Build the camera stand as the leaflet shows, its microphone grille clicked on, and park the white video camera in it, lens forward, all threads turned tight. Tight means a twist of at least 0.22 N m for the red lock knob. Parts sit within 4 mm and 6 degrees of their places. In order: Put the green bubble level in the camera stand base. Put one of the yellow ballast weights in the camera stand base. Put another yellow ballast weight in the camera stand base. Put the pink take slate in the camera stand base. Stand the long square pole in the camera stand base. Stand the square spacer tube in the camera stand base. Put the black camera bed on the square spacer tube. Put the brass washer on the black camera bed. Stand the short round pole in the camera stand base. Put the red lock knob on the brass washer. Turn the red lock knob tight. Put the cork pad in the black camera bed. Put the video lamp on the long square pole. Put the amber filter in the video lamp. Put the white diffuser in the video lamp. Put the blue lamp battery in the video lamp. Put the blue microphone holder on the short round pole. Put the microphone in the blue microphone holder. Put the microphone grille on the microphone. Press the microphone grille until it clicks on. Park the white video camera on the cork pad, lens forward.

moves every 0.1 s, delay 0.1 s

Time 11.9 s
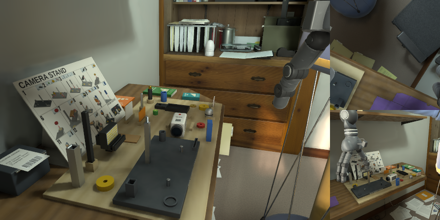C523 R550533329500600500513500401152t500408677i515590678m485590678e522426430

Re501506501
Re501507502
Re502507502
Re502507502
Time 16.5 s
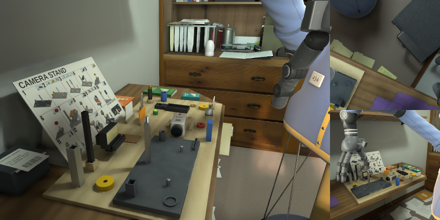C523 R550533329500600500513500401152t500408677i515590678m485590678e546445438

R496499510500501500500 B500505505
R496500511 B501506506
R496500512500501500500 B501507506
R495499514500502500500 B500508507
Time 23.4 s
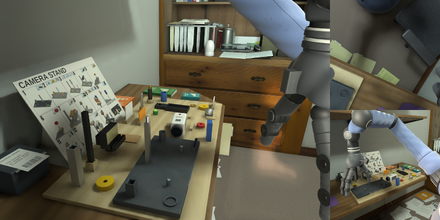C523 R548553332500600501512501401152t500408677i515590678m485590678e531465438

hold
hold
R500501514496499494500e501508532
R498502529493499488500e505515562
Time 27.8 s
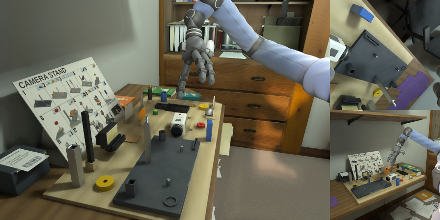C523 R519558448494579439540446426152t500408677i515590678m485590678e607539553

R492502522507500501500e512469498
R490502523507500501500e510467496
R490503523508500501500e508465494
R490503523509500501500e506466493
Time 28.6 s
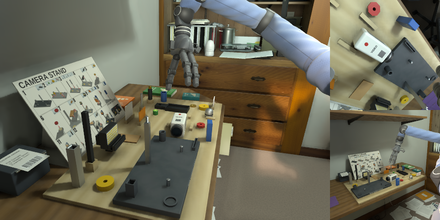C523 R510561470494591460542466416152t500408677i515590678m485590678e613509548

R487505523511500499500e492467485
R487506522512499499500e488468483
R486506521513499499500e485468481
R486506521514499499500e483469480
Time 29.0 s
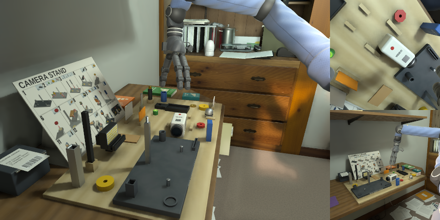C523 R503565480497597476543480412152t500408677i515590678m485590678e609494541

R486507521514499499500e481471478
R485508521515499498500e477473476
R487506518513500498500e478478479
R493503509507500500500
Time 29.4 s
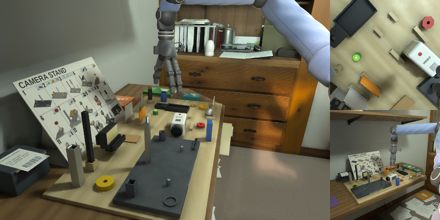C523 R497568490500600497544497410152t500408677i515590678m485590678e601480531

hold
hold
hold
hold
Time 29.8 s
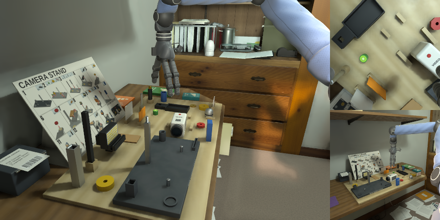C523 R495569492500600500544500410152t500408677i515590678m485590678e599477528

hold
R502497499
hold
R502497499
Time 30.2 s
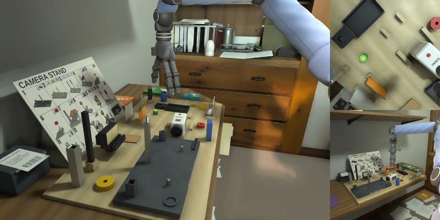C523 R495569492500600500544501410152t500408677i515590678m485590678e599477528

hold
hold
R501501501t500502500i500498500m500498500e498497497
R500503502500499500500t500511500i500489500m500489500e498492494
R499504502500498500500t500512500i500488500m500488500e498492493
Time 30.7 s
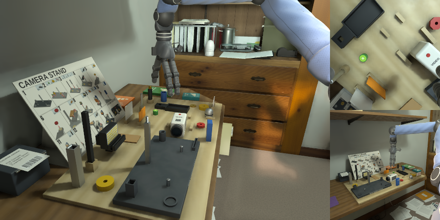C523 R495569492500600500544500410152t500409677i515590678m485590678e599476527

R499505503t500510499i500489499m500489499e497494494
R499506504500499500500t500508499i500490499m500490499e497495495
R499506505499499500500t500507500i500489500m500489500e497495495
R499506504499499500500t500506500i500488500m500488500e497495495
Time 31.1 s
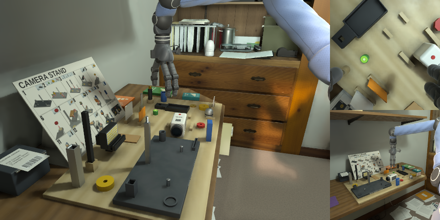C523 R494572493500600500546500411129t500423677i515574678m485574678e599472524

R499505504500499500500t500506500i500488500m500488500e497495495
R499505503500499500500t500507500i500488500m500488500e496495495
R498506503t500508500i500488500m500488500e496496495
R498506504t500509500i500488500m500488500e496496495
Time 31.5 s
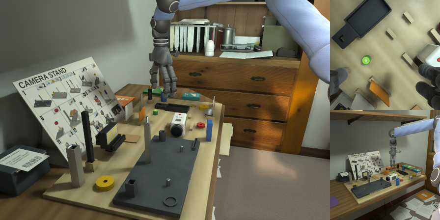C523 R493575495501600500547499412106t500431677i515560678m485560678e598469521

R499506505500499500500t500509500i500488500m500488500e496497496
R499506504t500509500i500488500m500488500e495500499
R499506504499500500500t500509500i500488500m500488500e495505502
R499506504t500509500i500488500m500488500
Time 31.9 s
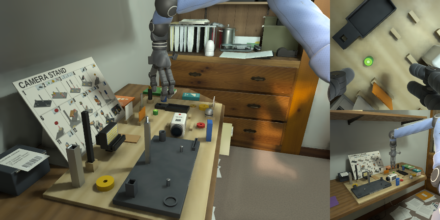C523 R492579497502600500548499412081t500441677i515546678m485546678e597467519

R499506504t500511500i500488500m500488500
R499505504t500512500i500488500m500488500
R499505504t500512500i500495500m500495500
R498506504t500512500i500496500m500496500
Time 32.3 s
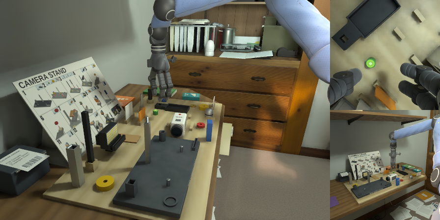C523 R491582499502600499548498412054t500454677i515531678m485531678e596468520

R498506504t500512500i500498500m500498500
R499506504500499500500t500503499i500497499m500497499
R499506504t500511496i500489497m500489497
R499506503t500502500i500499500m500499500
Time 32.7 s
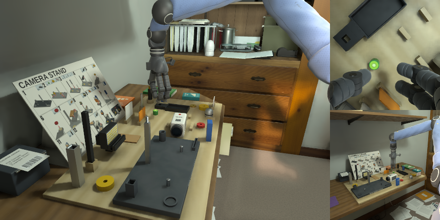C523 R490585501502600499548498413037t500467677i515527678m485527678e594470521

R499506503t500511498i500494499m500494499
R499506504500500500500t500499502i500505502m500505502
R498506504t500499501i500504501m500504501
R498506504
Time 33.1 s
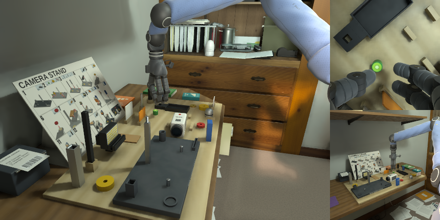C523 R489589503502600498549497413025t500475675i515522677m485522677e593472522

R499506504500500500500
R499506504
R498506503
R498506503500499500500
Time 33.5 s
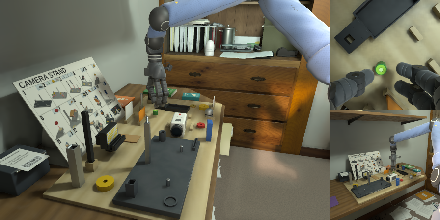C523 R487592505503600498549497413032t500472676i515527678m485527678e591474522

R499505503
R499504502
R500503502
hold
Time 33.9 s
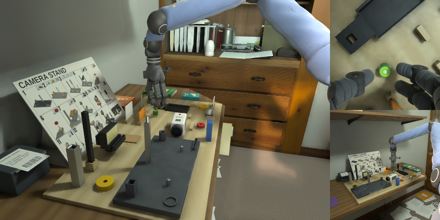C523 R486595506503600498549497413032t500472676i515527678m485527678e589476523

hold
R501498499
hold
R501500500
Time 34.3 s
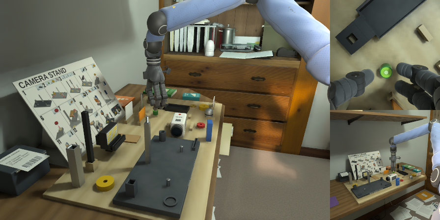C523 R486596506503600498549497413032t500472676i515527678m485527678e589476523

R501506500499499500500
R500512500499499501500
R500512500499500501500
R501509499
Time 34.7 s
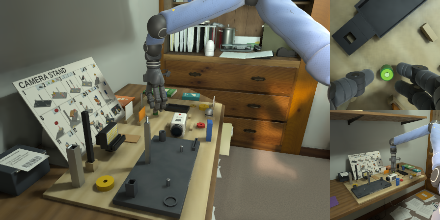C523 R486600506502600497550496414032t500472676i515527678m485527678e588478524

R501505499
R501503499
hold
R502499500
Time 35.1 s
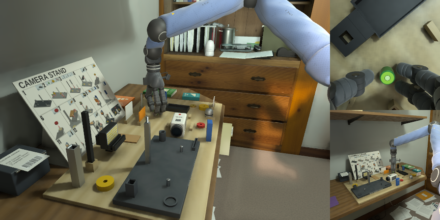C523 R485603506502600497550496414032t500472676i515527678m485527678e588480525

hold
hold
Rt500503500i500496500m500496500
R502498500501500500500t500504500i500495500m500495500
Rt500504500
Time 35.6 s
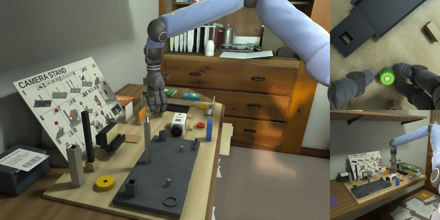C523 R486603506502600497550496413029t500473676i515525678m485525678e588480525

Rt500504500i500495500m500495500
Rt500504500i500495500m500495500
Rt500504500i500495500m500495500
Rt500504500i500495500m500495500
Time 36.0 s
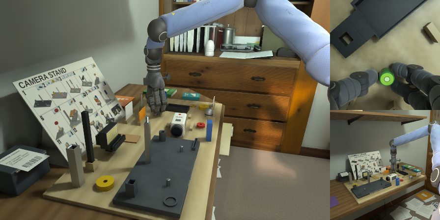C523 R486603506502600498550497413018t500478676i515519678m485519678e588480525

Rt500504500i500495500m500495500
Rt500499500i500495500m500500499
Rt500504498i500497498m500496498
R501496499t500510496i500494497m500492497
R501493499t500513495i500493496m500491497
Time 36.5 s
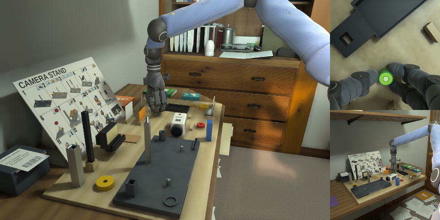C523 R486603506502600498550497413015t500479676i515515678m485517678e588480525

R501489500t500510497i500494498m500493498
R501486499
R504484495500501500500
R506482489500502500500i500493497m500492497
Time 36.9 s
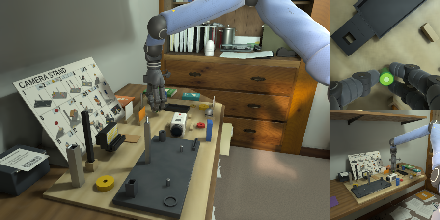C523 R486599506502600498550497413012t500481676i515515678m485516678e589478524

R510478476500503500500t500510496
R512475463500503500500i500492497
R513476455
R513480451499501499500t500512496i500491497m500490497
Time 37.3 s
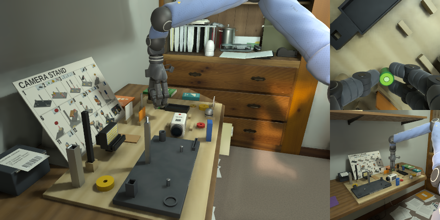C523 R489591496502600498547497412012t500481676i515515677m485516678e592474523

R512484450499501499500t500513495i500490496m500489496
R511487449e492496494
R511488447
R510489448
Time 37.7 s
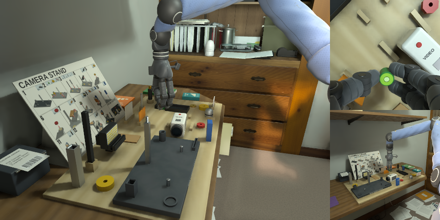C523 R494584475502600498545498411012t500481676i515515677m485516678e591471520

R509491447
R509492447
R509493446
R508494446499499500500e479496484
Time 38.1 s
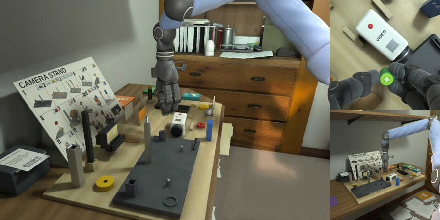C523 R498580452502600499545498411012t500481676i515515677m485516678e585469515

R507496447e478495482
R507497446499499500500e477496480
R506498446e476495478
R505499446498498500500e476494475
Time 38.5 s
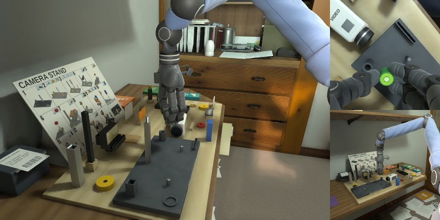C523 R501578428502600499547498412012t500481676i515515677m485516678e575465506

R504500447
R504503446
R503505446499499500500
R502507446
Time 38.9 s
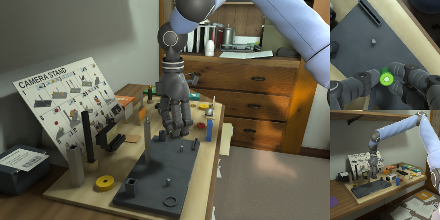C523 R503579405502600499548498412012t500481676i515515677m485516678e565460491

R500511447498499500500
R499514449498499500500
R497519451
R495522454
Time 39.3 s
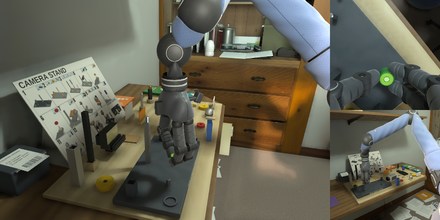C523 R503585382502600499550498413012t500481676i515515677m485516678e553457473

R494522465e468521478
R495519477e467532495
R497511489e478525503
R500502497e492511503
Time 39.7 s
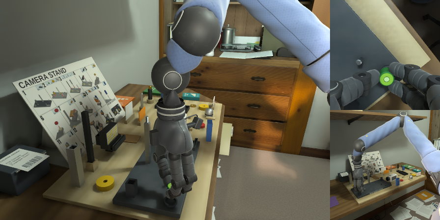C523 R501594366502600499550498413012t500481676i515515677m485516678e540464461

hold
R501498499
hold
R500502499498500501500
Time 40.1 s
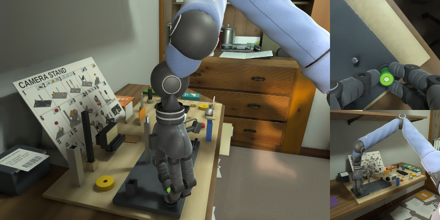C523 R500595365502600498550497413012t500481676i515515677m485516678e539466462

R501504498496500502500
R501503499497500502500
R501502499
R501502499
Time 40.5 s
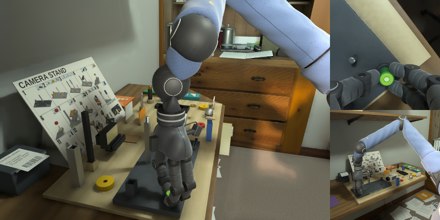C523 R500597365500600494550495413012t500481676i515515677m485516678e538468465

R501503500
R501503500
R501503500
Ri500492497
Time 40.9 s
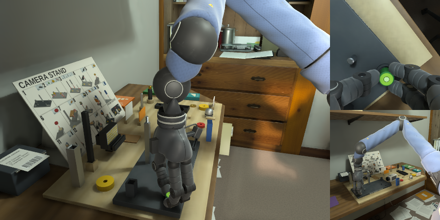C523 R500598365500600494550495413011t500481676i515515677m485516678e538469465

R501501500
hold
hold
R501494500
R501488499
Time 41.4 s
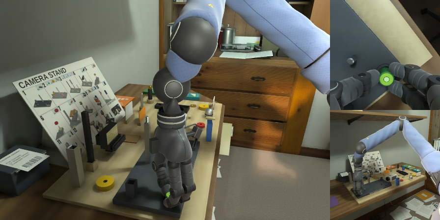C523 R500598365500600494550495413011t500481676i515515677m485516678e538469465

R501489499
hold
R501498500
hold
hold
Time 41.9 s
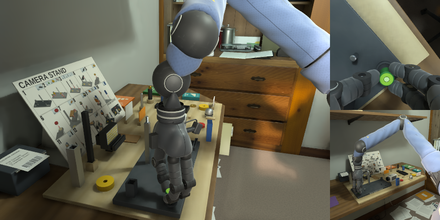C523 R500595365500600494550495413011t500481676i515515677m485516678e539467465

R502500500501500502500
R502502500502500503500
R502503500502500503500
R502503500502500503500
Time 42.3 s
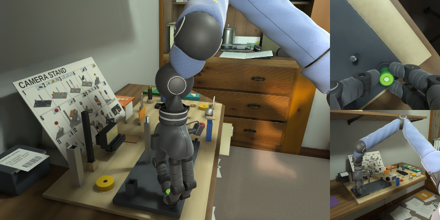C523 R500596365497600496550498413011t500481676i515515677m485516678e539466464

R502502500502500502500
R502501499
R501502499
R501503500
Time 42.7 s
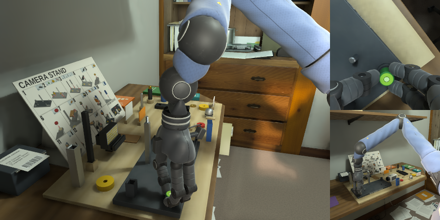C523 R500598365495600498550501413011t500481676i515515677m485516678e539465461

R501503500
R501505500
R501504501
R501502501
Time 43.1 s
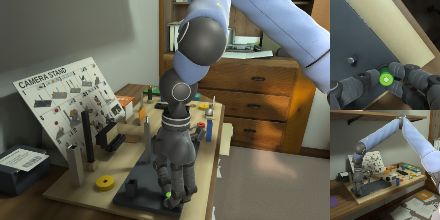C523 R500598365495600498550500413011t500481676i515515676m485515677e538466461

hold
hold
R501495500t500514494i500493499
R501489500499500500500
R502490499
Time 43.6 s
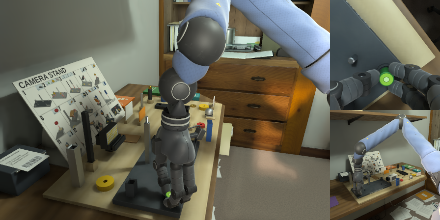C523 R500598365495600498550500413012t500481676i515515677m485516678e539466461

hold
hold
hold
R500501501500500499500
